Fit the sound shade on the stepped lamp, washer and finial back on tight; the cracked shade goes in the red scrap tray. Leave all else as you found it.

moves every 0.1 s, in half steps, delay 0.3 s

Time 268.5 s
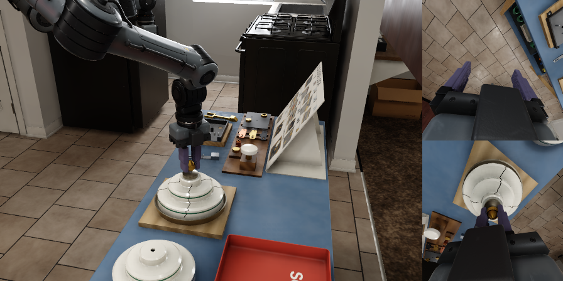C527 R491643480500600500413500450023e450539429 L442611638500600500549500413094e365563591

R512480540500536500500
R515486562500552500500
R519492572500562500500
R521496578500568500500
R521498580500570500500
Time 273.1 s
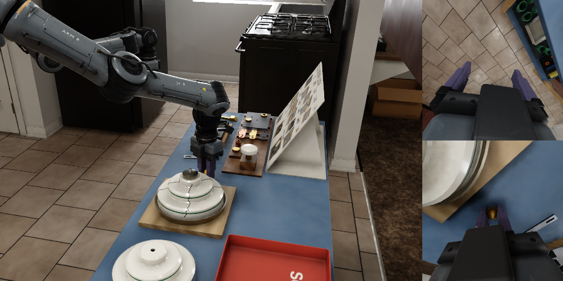C527 R501674521500600500425500567026e453577472 L442646638500600500549500413094e365597591

R500476500
R500454500
R500430497500502500500
R499426493499506501500
R497438484499512501500
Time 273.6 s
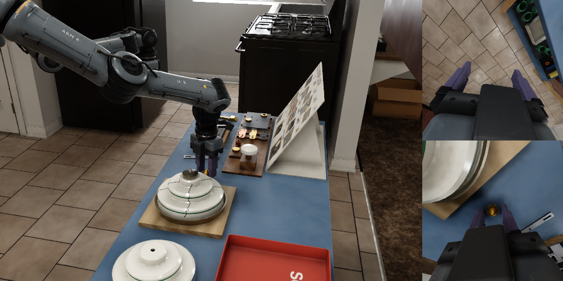C527 R501670521500600500425500567039e453576470 L442646638500600500549500413094e365597591

R495450483500516500500e515482468
R494454481500518500500e528458462
R493450468500526500506e536440447
R488446444500544503500e531434424
R479450420500562503510e519440408
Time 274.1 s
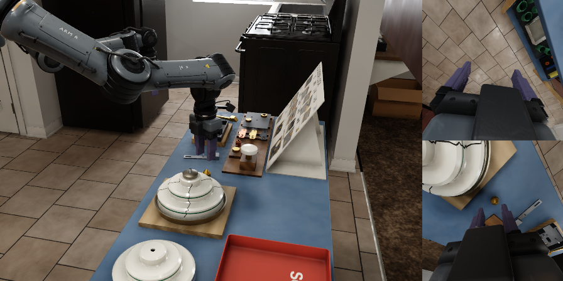C527 R501653518501600500432501574039e457573462 L442646638500600500549500413094e365597591

R475458409500572503500e505446401
R474470408500576503504e497444404
R477480408501576501500e491444409
R478492415500570500504e486446418
R480510429499558501500e486464443
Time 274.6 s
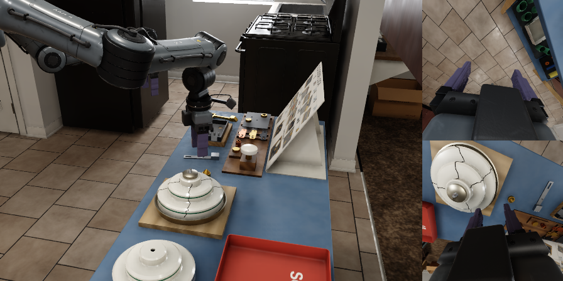C527 R496640499500600500478500598053e463557440 L442646638500600500549500413094e366597591

R487526453500540503500e488486465
R494536478501520501500e492508488
R499536493
R500532500
R500522500500498500460
